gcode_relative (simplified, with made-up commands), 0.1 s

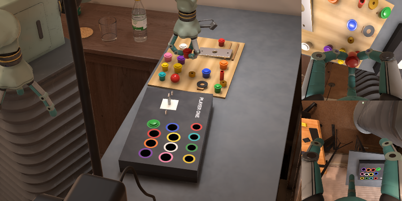R 305 -168 274, 0 0 -100, 0 100 0, 142, tips 0 -82 147, 71 41 147, -71 41 147. L 315 499 107, 0 1 -100, 95 -31 -1, 25, tips 0 23 132, 17 -9 132, -17 -9 132. Base. Camera 1208 -625 1022, -55 57 -61, 74 67 -5

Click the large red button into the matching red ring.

T2 G91 G1 X9.5 Y-21.7 Z3.4 A0.1 B0.4 C-1.1 S9.4
